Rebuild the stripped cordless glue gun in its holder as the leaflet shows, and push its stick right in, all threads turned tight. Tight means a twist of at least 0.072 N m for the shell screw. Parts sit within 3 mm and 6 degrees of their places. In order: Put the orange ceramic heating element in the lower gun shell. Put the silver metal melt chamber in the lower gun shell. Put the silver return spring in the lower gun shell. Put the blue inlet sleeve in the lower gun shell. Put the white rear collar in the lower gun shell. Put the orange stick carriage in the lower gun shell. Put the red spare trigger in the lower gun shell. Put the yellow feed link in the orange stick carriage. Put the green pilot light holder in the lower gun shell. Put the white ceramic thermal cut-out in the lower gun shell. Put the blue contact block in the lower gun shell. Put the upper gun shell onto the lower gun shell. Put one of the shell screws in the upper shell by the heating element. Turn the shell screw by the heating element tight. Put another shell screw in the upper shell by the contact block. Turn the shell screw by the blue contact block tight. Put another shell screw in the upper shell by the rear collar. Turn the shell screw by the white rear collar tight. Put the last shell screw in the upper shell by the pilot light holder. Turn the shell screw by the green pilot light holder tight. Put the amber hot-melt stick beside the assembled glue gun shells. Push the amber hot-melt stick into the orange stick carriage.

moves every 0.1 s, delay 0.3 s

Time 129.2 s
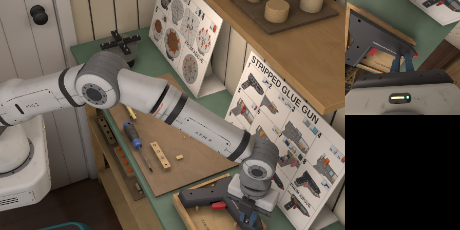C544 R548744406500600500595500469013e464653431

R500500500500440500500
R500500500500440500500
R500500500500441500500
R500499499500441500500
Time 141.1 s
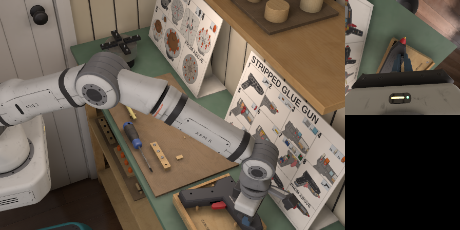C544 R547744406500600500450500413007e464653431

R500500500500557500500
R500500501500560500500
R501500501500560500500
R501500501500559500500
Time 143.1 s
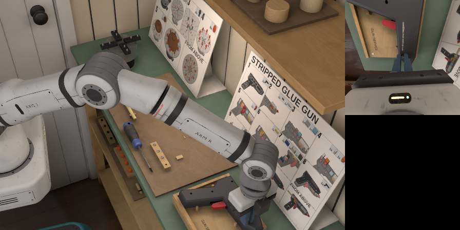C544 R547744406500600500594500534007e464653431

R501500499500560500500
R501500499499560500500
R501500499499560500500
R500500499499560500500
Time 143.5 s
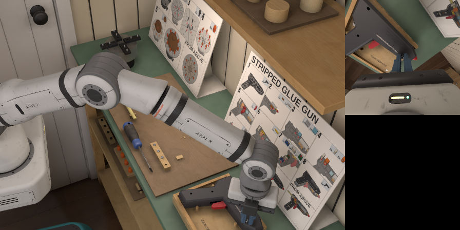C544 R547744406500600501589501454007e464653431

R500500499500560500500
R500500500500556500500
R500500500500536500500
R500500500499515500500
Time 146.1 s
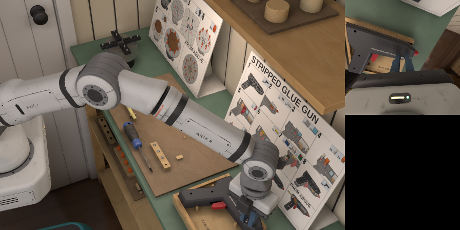C544 R548744406500600500587500451013e464653431

R499500500500441500500
R500500500500441500500
R500499500501440500500
R499500500501440500500
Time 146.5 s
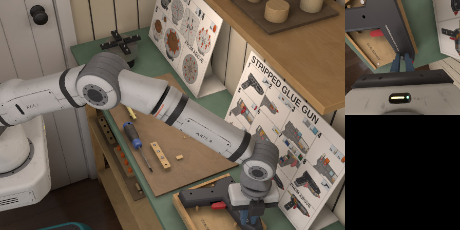C544 R547744406500600500591500542013e464653431

R500500500500440500500
R500500500500441500500
R500500500500441500500
R500500500500440500500
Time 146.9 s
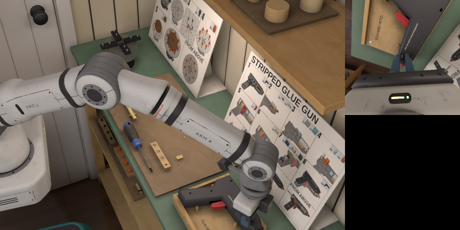C544 R547744406500600501540499592013e464653431

R499500501500440500500
R499499500500440500500
R500499499500440500500
R500500500500440500500
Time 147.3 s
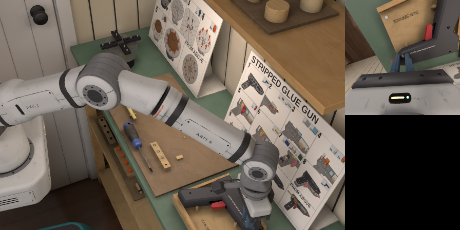C544 R548744406500600500459500591013e464653431

R500500500500441499500
R500500500500441499500
R500499499500441500500
R500500500500440500500
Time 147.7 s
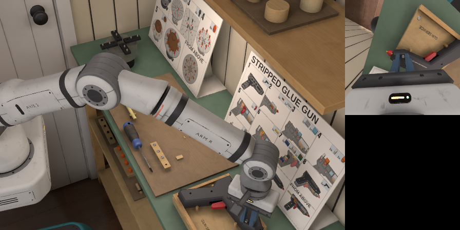C544 R548744406500600500405500531013e464653431

R500500500500440500500
R500500500500440499500
R500500500500453500500
R499500500500475500500
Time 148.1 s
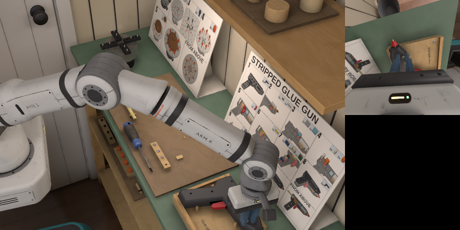C544 R548744406500600500413500451013e464653431

hold
R500499500
hold
hold
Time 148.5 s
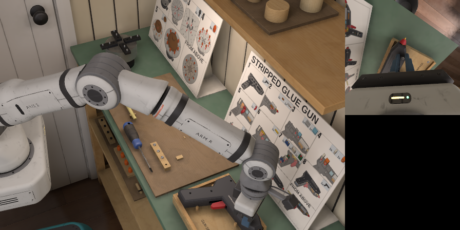C544 R547744406500600500450500413013e464653431

hold
R499500500500500500487
hold
R500500500
hold
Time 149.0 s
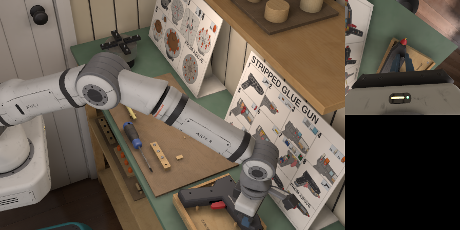C544 R548744406500600500450500413013e464653431

hold
hold
R500500500500504500500
R500500500500523500500
R500500500500544500500
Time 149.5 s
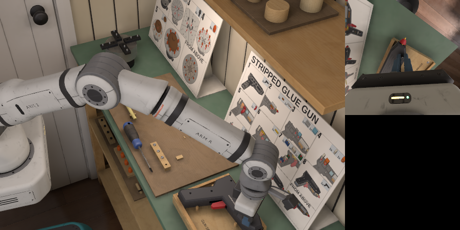C544 R547744406500600500450500413008e464653431

R500500500500557500500
R500500500500559500500
R501500501500560500500
R501500501500560500500
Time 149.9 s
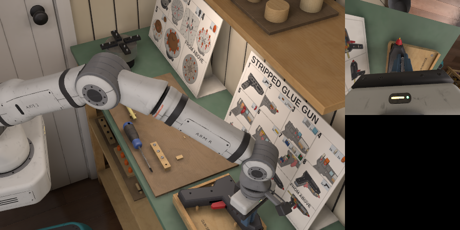C544 R547744405500600500414500448008e464653431

R501500501500560500500
R502500501500559500500
R502500501500559500500
R503500501500560499500
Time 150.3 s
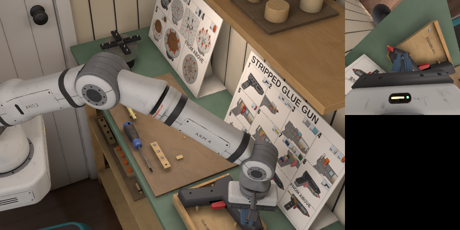C544 R547744405500600500404500529008e464653431

R503500501500560499500
R503500500500560499500
R503500500500559499500
R503500500500559499500
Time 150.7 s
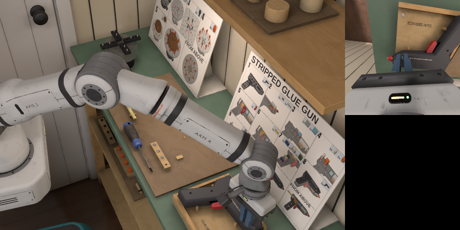C544 R547744406499600500457500590008e464653431

R503500500500560499500
R503500500500560499500
R503500499500560499500
R503500499500560499500
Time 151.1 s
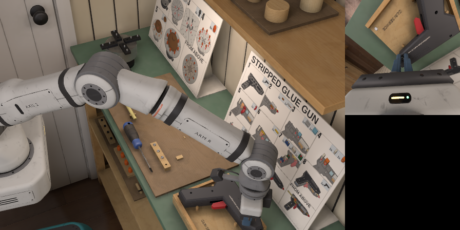C544 R547744406499600500538500593008e464653431

R502500498500560499500
R502500498500559499500
R501500498500559500500
R501500498499560500500
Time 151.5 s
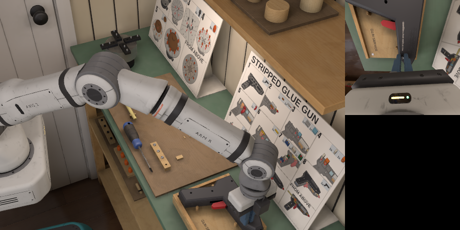C544 R547744406500600500594500534008e464653431

R501500498499560500500
R501500498499560500500
R500500499500560500500
R500500499500560500500
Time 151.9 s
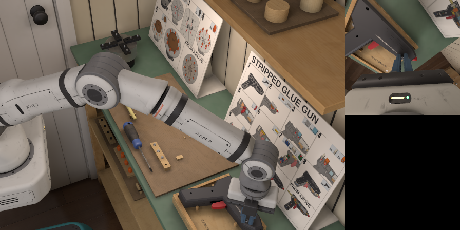C544 R547744406500600500589500454008e464653431

R500499499500559500500
R500499500500555500500
R500499500500537500500
hold
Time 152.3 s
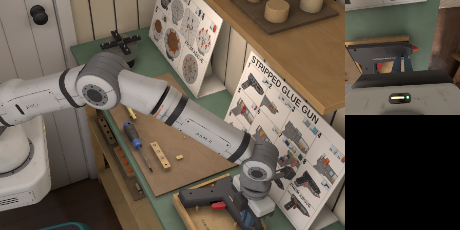C544 R548745406500600500525500403008e464653431

hold
hold
hold
hold
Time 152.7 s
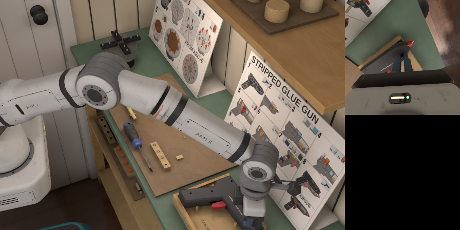C544 R548745406500600500493500400008e464653431

R499498500
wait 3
R500499500500500500510
R500499500500500500506
hold
hold
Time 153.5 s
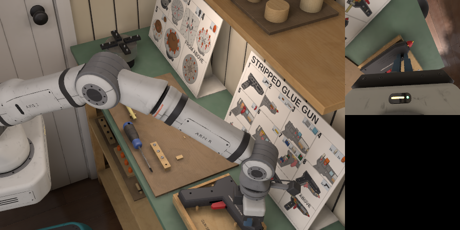C544 R548744406500600500493500400008e464653431

R499500500500497500500
R499500500500477500500
R500500500500455500500
R500500500500443500500
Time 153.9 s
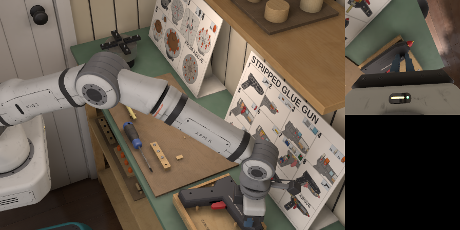C544 R548744406500600500494500400014e464653431

R500500500500441500500
R500499500500441500500
R500499500500440500500
R500500500500440500500
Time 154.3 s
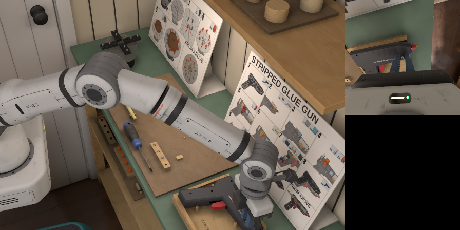C544 R548744406500600500552500414014e464653431

R499500500500440500500
R499500500500441500500
R500500500500441500500
R500500500500440500500
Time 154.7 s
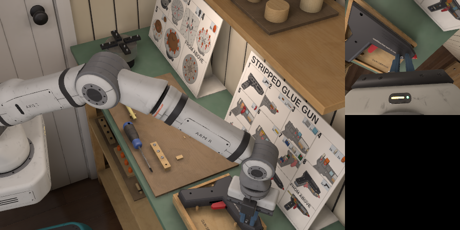C544 R548744406500600500598500481014e464653431

R500500500500440500500
R500499500500440500500
R500499500500441500500
R500500500500441500500
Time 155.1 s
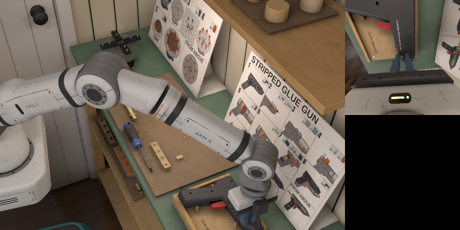C544 R547744406500600500580500560014e464653431

R499500500500440500500
R500500500500440500500
R500500500500440500500
R500500500500441500500
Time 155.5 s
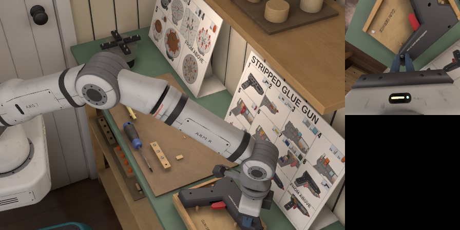C544 R548744406500600500510500599014e464653431

R500500500500441500500
R500499500500440500500
R500500500500440500500
R499500500500440499500
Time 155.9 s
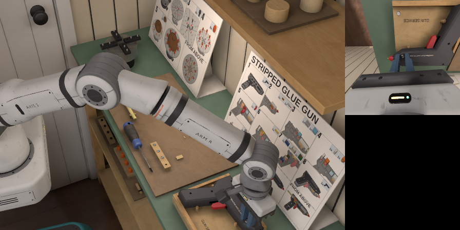C544 R548744406500600501433499575014e464653431

R499500500500441499500
R500499500500441500500
R500499500500440500500
R500500500500440500500
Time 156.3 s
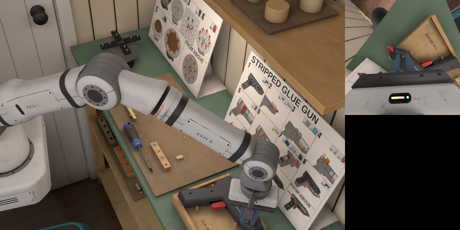C544 R547744406500600500400500500014e464653431

R499500500500444499500
R500500500500464500500
R500500500500485500500
hold
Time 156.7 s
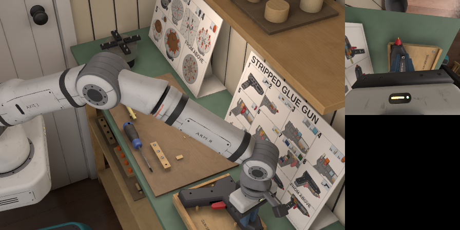C544 R547744406500600500432500427014e464653431

hold
hold
R500499500500500500486
hold
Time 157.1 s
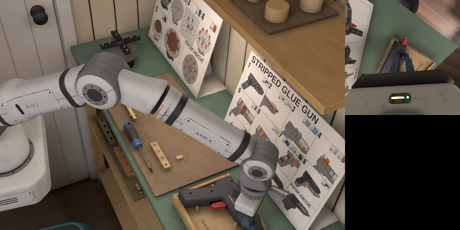C544 R547744406500600500450500413014e464653431

hold
R500500500
hold
hold
R500500500500513500500
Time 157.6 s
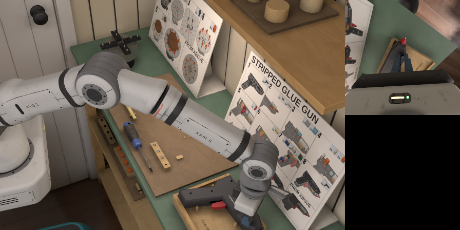C544 R547744406500600500450500413008e464653431

R500500500500535500500
R500500500500552500500
R500500500500558500500
R501500500500559500500
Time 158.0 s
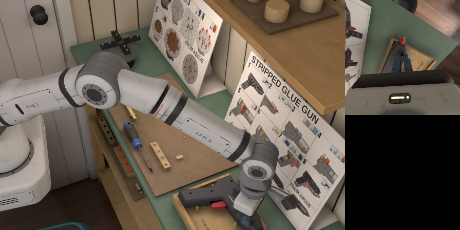C544 R547744406500600500433500425007e464653431

R501500501500560500500
R501500501500560500500
R501500501500560500500
R501500501500559500500
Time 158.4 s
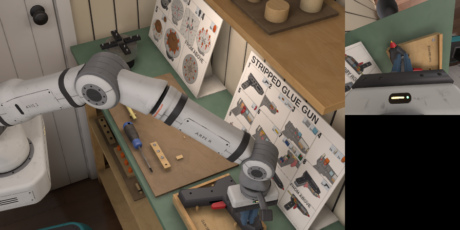C544 R547744405500600500400500498007e464653431

R502500501500559500500
R502500500500560500500
R502500500500560499500
R502500500500560499500
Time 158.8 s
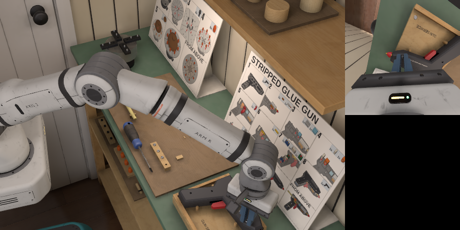C544 R547744406499600500431500572007e464653431

R502500500500559499500
R502500500500559500500
R502500500500560500500
R502500500500560499500
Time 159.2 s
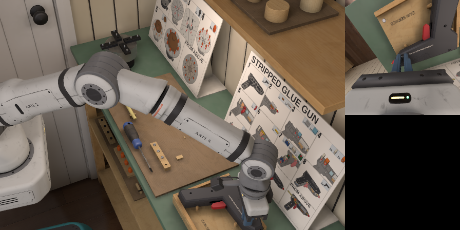C544 R547744406500600500507500600007e464653431

R502500499499560499500
R502500499500560499500
R502500499500560500500
R501500499500559500500
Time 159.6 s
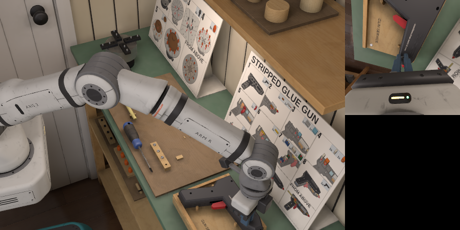C544 R547744406500600500579500562008e464653431

R501500499499559500500
R501500500499560499500
R501500500500560499500
R501500500500560500500
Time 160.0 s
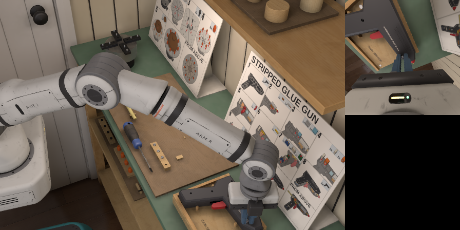C544 R547744406499600500599501484007e464653431

R501500500500560500500
R501500500500560500500
R500500500500560500500
R500500500500548500500
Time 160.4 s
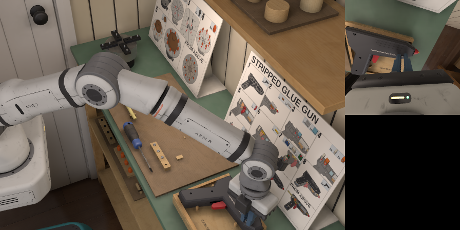C544 R547744406500600500554500416007e464653431

R500500500500526500500
hold
hold
hold
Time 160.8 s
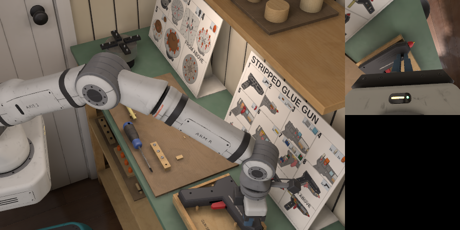C544 R548744406500600500494500400007e464653431

hold
hold
hold
hold
R499501500500500500510
R499501500500500500507
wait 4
R500500501
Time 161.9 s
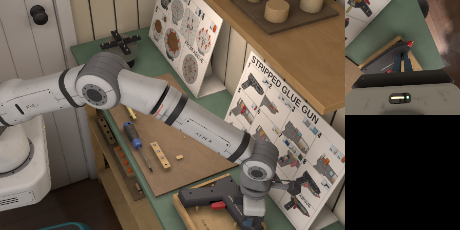C544 R547744406500600500493500400010e464653431

hold
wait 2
R497492503500493500500
R492486508500483500504
R485486517500468500500
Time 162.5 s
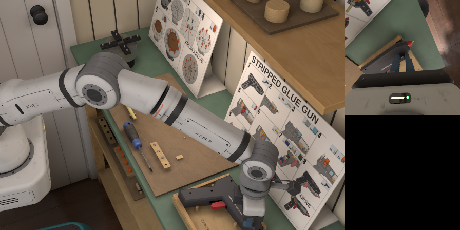C544 R547744406500600500494500400014e464653431

R479493524500455500500
R476498528500447500500
R474498528500445500500
R474498528500444500500
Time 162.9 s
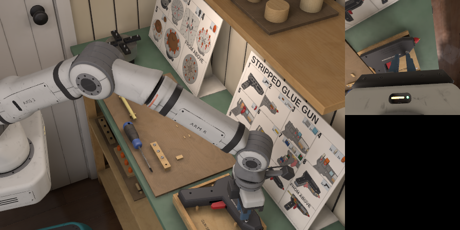C544 R541740413500600500542500409018e460645434

R474498529500444500500
R474499529500444500500
R474499528500444501500
R474499528500444501500
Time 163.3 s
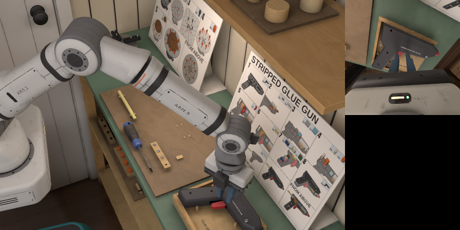C544 R532740423500600500590499456018e453635441

R475499529501444501500
R474498529501444500500
R475498528500444500500
R474499528500444500500
